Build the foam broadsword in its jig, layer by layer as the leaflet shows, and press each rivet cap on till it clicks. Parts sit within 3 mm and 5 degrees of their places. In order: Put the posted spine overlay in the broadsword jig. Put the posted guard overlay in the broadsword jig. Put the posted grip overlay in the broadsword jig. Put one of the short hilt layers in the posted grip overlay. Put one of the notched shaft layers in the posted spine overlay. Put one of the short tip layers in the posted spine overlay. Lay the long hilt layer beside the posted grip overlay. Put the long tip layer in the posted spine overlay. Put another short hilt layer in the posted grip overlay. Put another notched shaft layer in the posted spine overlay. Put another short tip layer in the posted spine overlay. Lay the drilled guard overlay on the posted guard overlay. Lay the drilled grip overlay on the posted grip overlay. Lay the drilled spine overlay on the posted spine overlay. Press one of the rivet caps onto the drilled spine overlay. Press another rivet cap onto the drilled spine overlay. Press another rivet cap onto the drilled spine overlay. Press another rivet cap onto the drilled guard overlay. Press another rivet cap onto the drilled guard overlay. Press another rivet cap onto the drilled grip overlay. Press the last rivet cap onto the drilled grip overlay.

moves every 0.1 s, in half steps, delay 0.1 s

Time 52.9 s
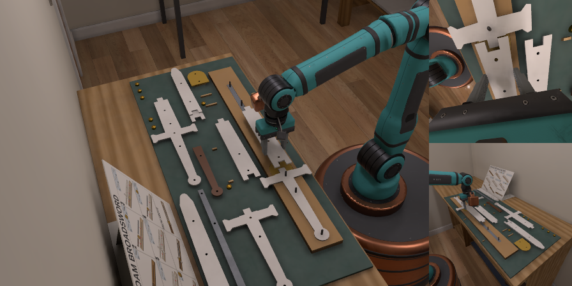C545 R537778521500600500406500465055

R502510501
R502510501
R502510501
hold
R502502501
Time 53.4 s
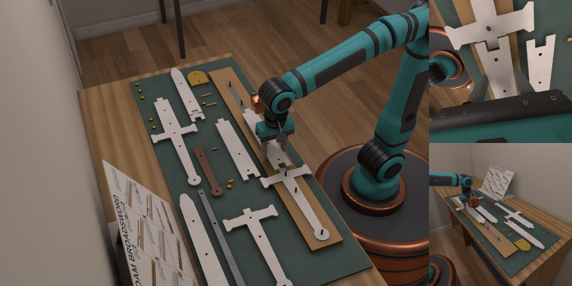C545 R537781521500600500406500465055

hold
hold
R502506501
R502512501
R502518501
R502518501
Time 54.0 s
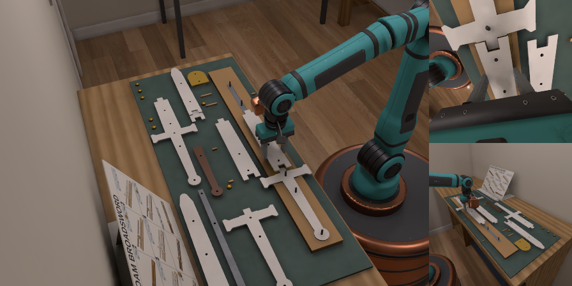C545 R537782521500600500406500465055

R502516501
R502512501
R502508501
hold
R502506501
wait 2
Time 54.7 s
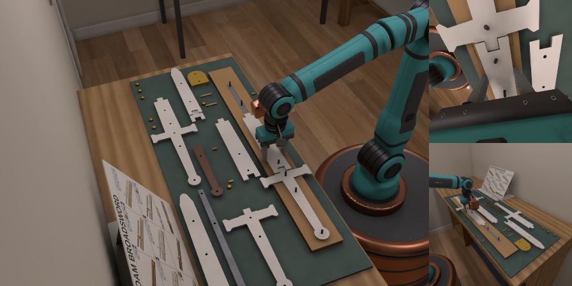C545 R537785521500600500406500465055

R502502501
R502498501
R502494501
R502490501
hold
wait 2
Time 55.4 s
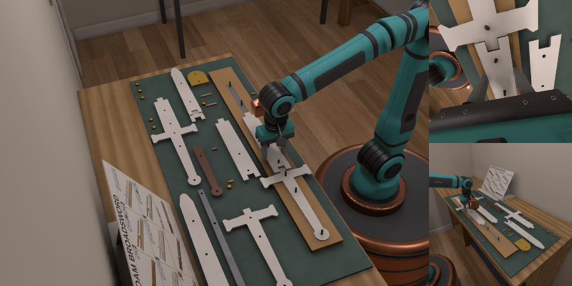C545 R537784521500600500406500465055

hold
R502496501
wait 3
R502500501
R502504501
R502508501
R502508501
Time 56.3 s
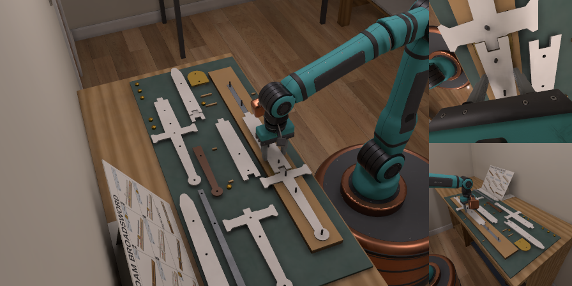C545 R537785521500600500406500465055

R502506501
R502504501
hold
hold
hold
R502498501498500499514
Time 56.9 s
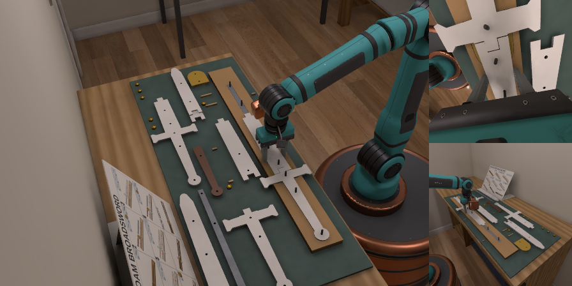C545 R537786521500600501406500465055

hold
hold
R502498501500500500500
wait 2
R502480501
R500460504
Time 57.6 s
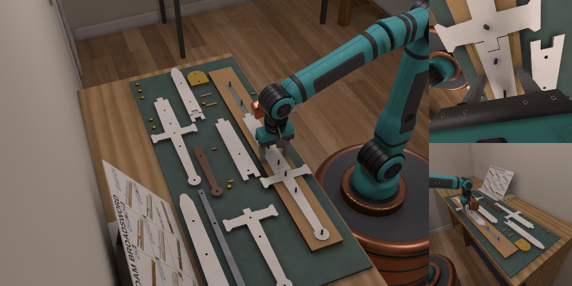C545 R537786521500600500406500465069

R488436517
R470426532499500502492
R444438556
R425460578500500500500
R412482592
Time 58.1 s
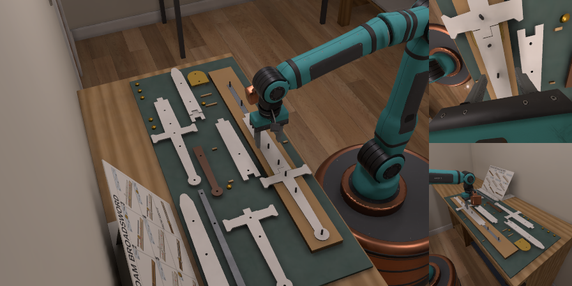C545 R533775526500600500406500465061

R408492597
R408496597
R408498597
R406498596
R405498598
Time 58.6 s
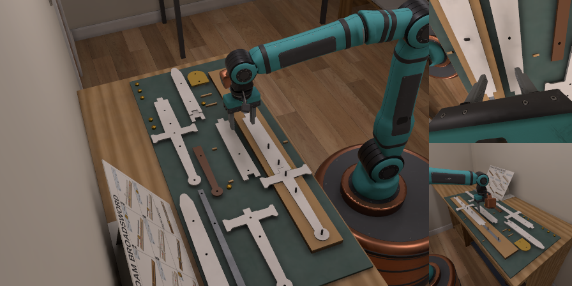C545 R513773546501600499406500465061

R405500598
R407500598
R406500596
R406498596
R406500596
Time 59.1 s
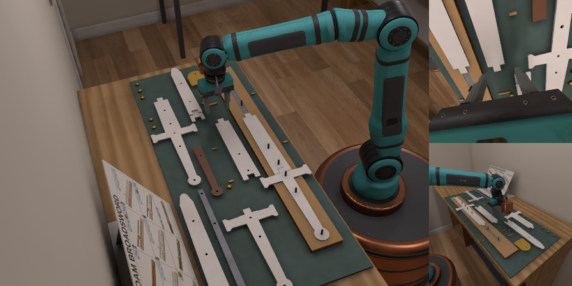C545 R490772569501600499406500465061

R408502597
R413510590
R422518581
R443526558
R465528534
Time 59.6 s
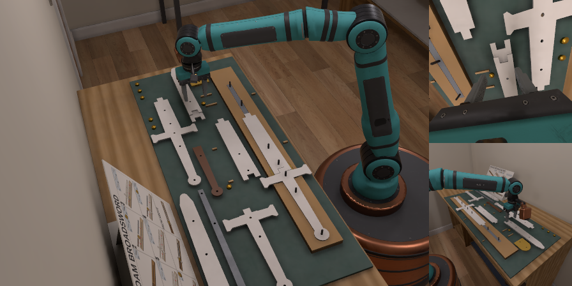C545 R470775588500600499406500465061

R486524516
R496518505
R500510500
hold
hold
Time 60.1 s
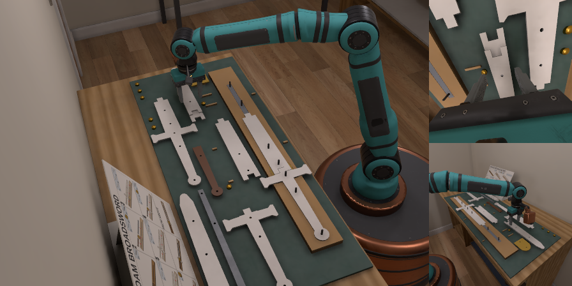C545 R467780591500600500406500465061

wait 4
R502498496
hold
hold
hold
R503510499
R503522497500502500500
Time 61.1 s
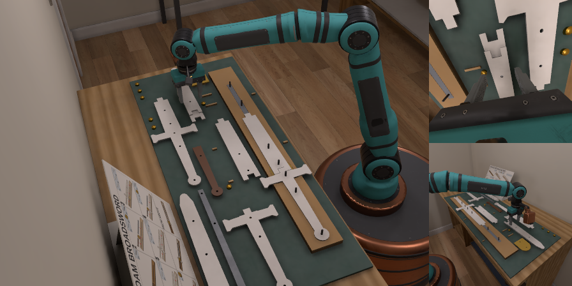C545 R467780591500600500406500465061

R503532497500500500500
R501532498
R503524499
R503516499
hold
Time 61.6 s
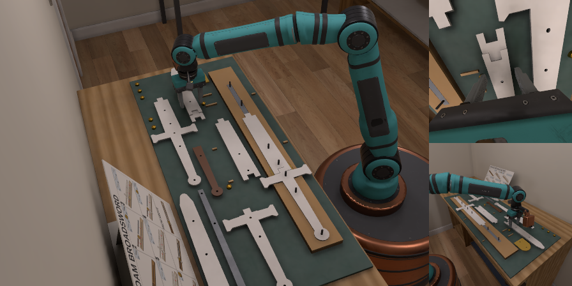C545 R467786591500600500406500465061

hold
hold
R501498498500500500477
hold
hold
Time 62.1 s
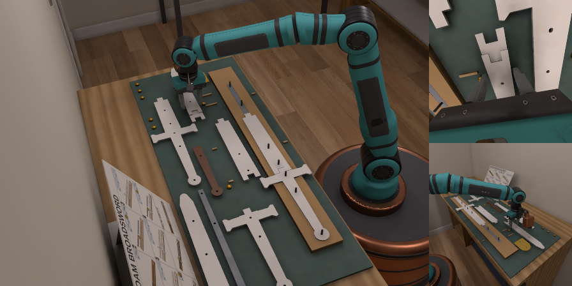C545 R467787591500600500406500465048

hold
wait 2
R503478499
R507456499500502500500
R523428497
R545416492500500500500
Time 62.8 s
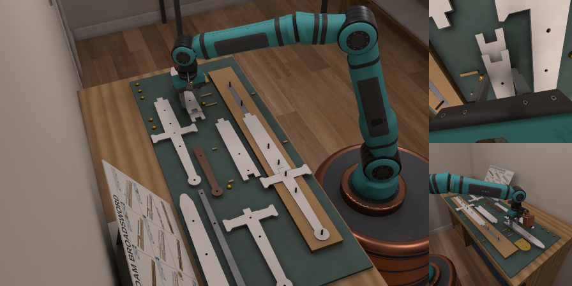C545 R467784591500600500406500466047

R581428486
R612452480500498500500
R632476476
R639490475
R639500475
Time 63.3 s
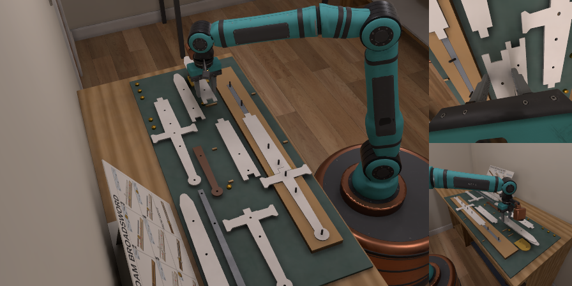C545 R485772588500600500406500465047

R635506478
R616514480
R591520484
R555524490
R528524495
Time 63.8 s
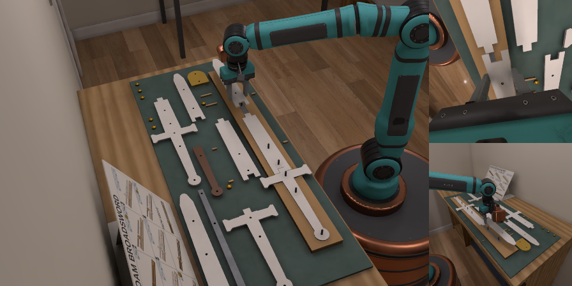C545 R510773584500600500406500465047

R512516499
R504512500
hold
hold
hold
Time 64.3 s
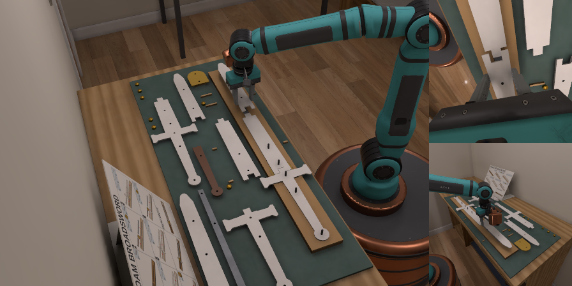C545 R515778583500600500406500465047

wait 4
R503502499
R503506499500502500500
R503508499500500500500
R501510498
R500510500
R502510501
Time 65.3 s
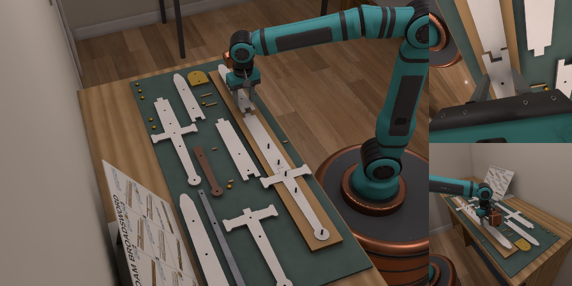C545 R515779583500600500406500466047

R502506501
R503502499
hold
hold
R503506499
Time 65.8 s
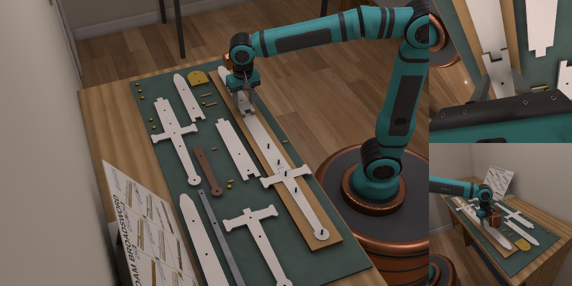C545 R515781583500600500406500465047

R503512499
R502518501
R502518501
R502514501
R501510498
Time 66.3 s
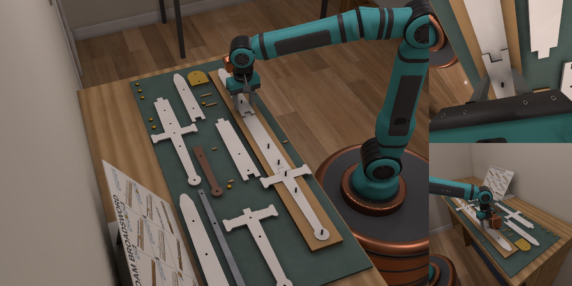C545 R515785583501600500406500465047

R501506498
R503504499
R503502499
hold
hold
hold
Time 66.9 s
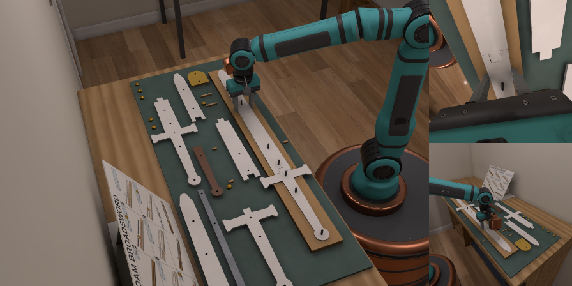C545 R515786583500600500406500465047

hold
hold
R502500501
hold
hold
R502500501500500500514
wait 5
R502478501
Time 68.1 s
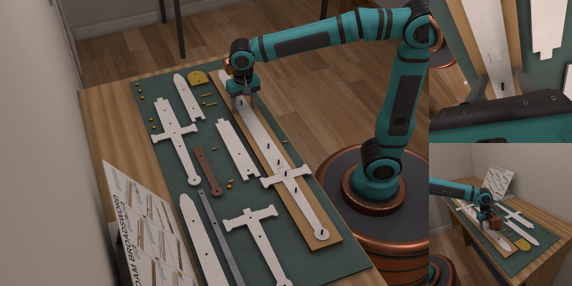C545 R515786583501600500406501465061

R499456497499502502500
R480434486
R457426469499500502488
R425442448500498500500
R403462434
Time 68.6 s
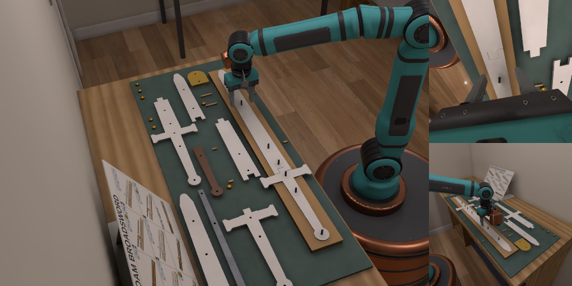C545 R513779582500600500406500466061

R389484426
R386494422
R386496422
R384498421
R384498421
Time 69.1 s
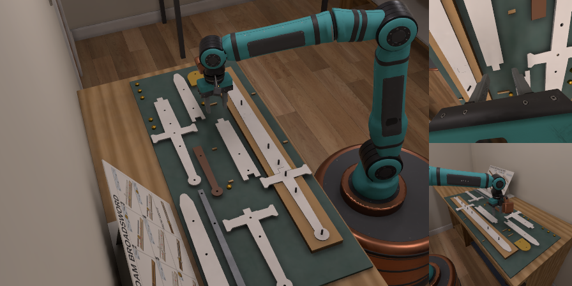C545 R491773567500600500406500465049

R384502421
R391508425
R400516430
R425524448
R453530468
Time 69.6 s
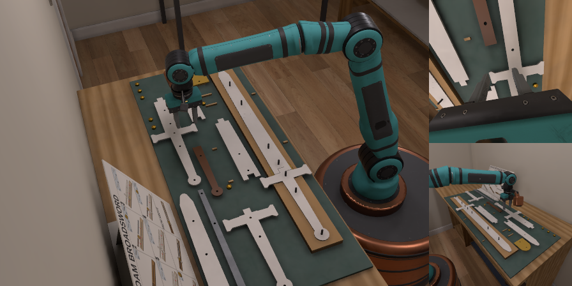C545 R464774549500600500406500465049

R481526485
R494520493
hold
hold
hold
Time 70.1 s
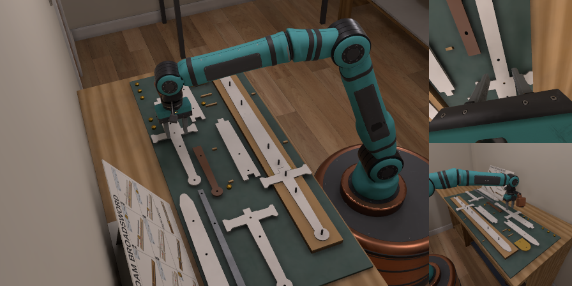C545 R458780544500600500406500465049

R502498501
hold
R502500501
R502516501
R502532501500502500500
R502540501500500500500
R502536501
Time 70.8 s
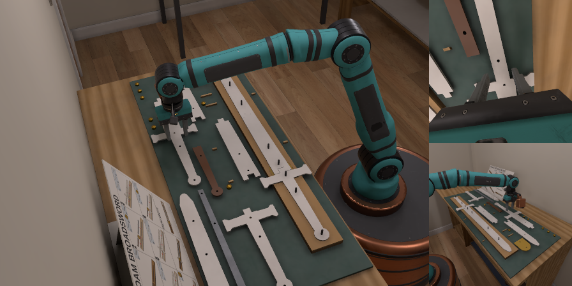C545 R458782544500600500406500466049

R502526501
R500516500
hold
hold
R503498499
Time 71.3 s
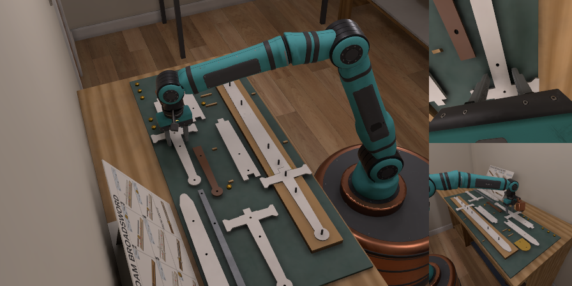C545 R457788545500600500406500465049

hold
hold
R502498501500500500477
hold
hold
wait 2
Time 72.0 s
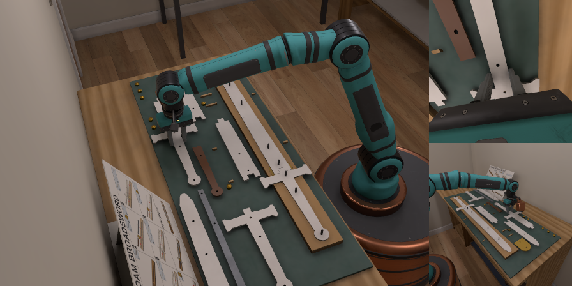C545 R457788544500600500406500465035

hold
R502478501
R504456500500498500500
R514426493
R532410484500500500500
R563422463
R593444445
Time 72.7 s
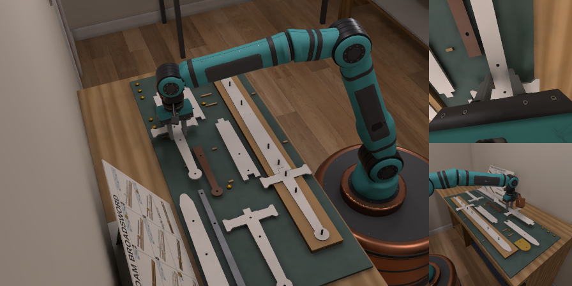C545 R459781544500600500406500465035

R611472434
R618486428
R620494429
R621498427
R622498430
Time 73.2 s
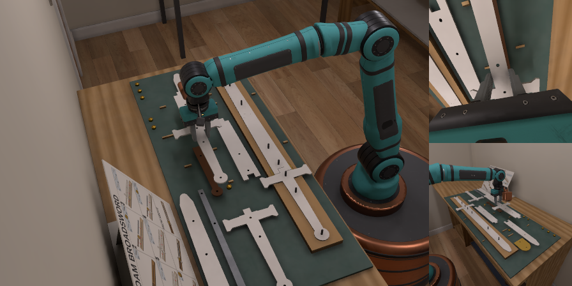C545 R479772532500600500406500465035

R620498429
R620498429
R621498427
R621498427
R620498429
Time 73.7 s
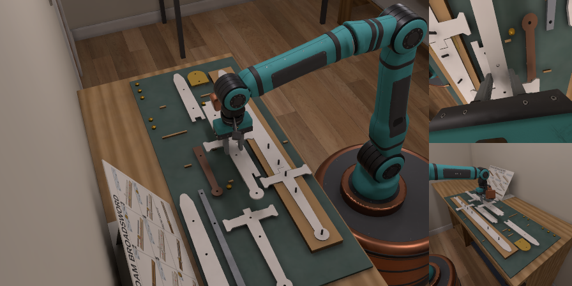C545 R508772514500600500406500465035

R620496429
R620498429
R620502429
R616506432
R599514442
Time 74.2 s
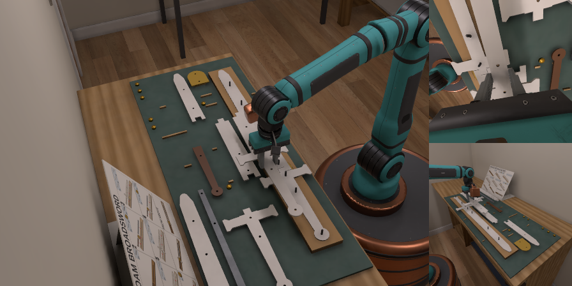C545 R533772499500600500406500465035

R577522456498498499500
R547524473
R524524487498500499500
R508516497
R502512501
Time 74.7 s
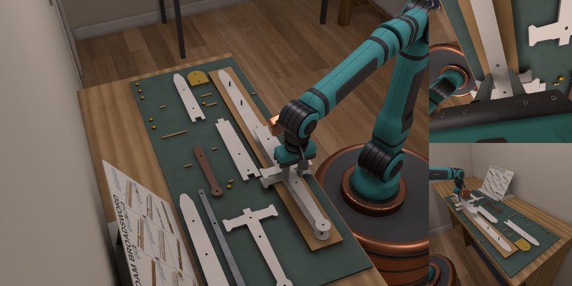C545 R549776490500600500406500465035

hold
R502500501
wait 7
R501496503
hold
hold
R503498503
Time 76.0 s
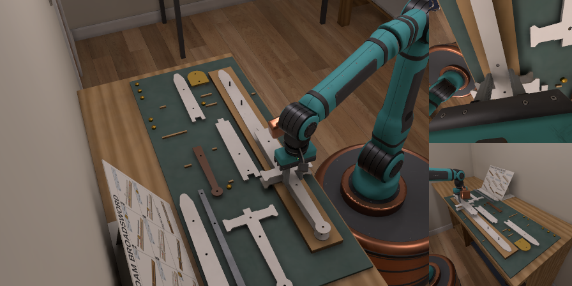C545 R549778490500600499406500465035

hold
hold
R501502503
R501506503
R502508501
R502510501
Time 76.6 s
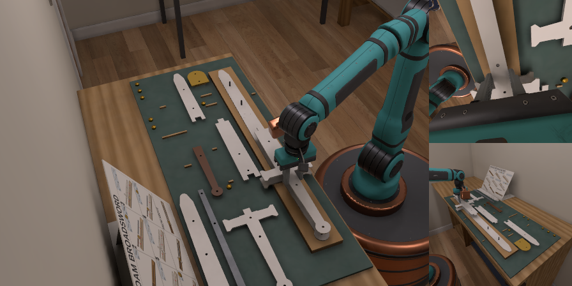C545 R549779490500600499406500465035

R502510501
R502510501
hold
R501502503
hold
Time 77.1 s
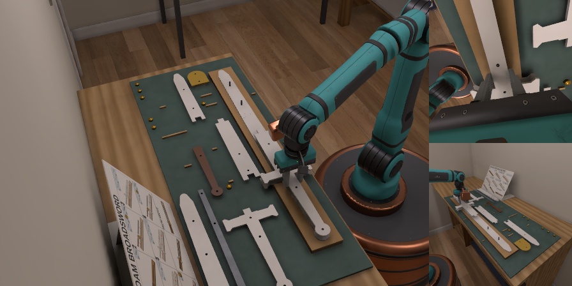C545 R549781490500600499406500465035

hold
R502502501
R502508501
R502512501
R502512501
R502510501
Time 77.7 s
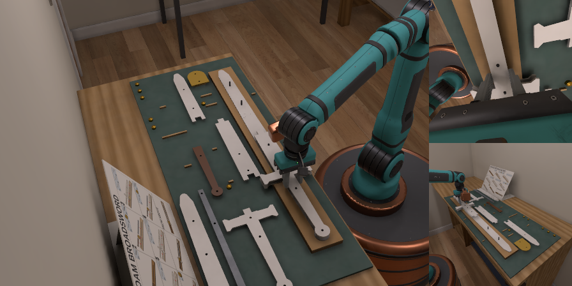C545 R549783490500600499406500465035

R502508501
R501506503
hold
R501500503
hold
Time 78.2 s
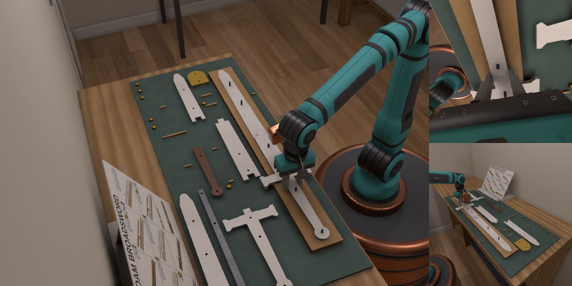C545 R549785490500600499406500465035

hold
R502498501500500500514
hold
hold
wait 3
R502480501
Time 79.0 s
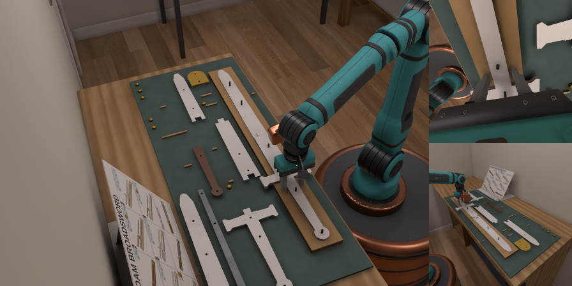C545 R549785490500600500406500465049

R498460499
R483440484
R463434466500500500513
R438446439
R421466422
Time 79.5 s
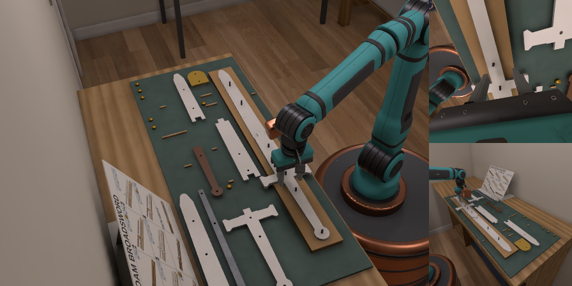C545 R545775486500600500406500465060

R411484411
R408494408
R406496407
R405498409
R405498409
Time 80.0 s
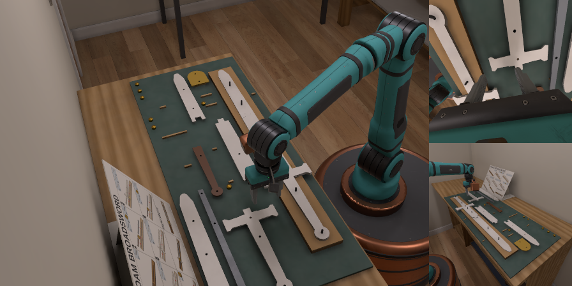C545 R525772467500600500406500465062

R405498409
R405498409
R405498409
R407500410
R407502410
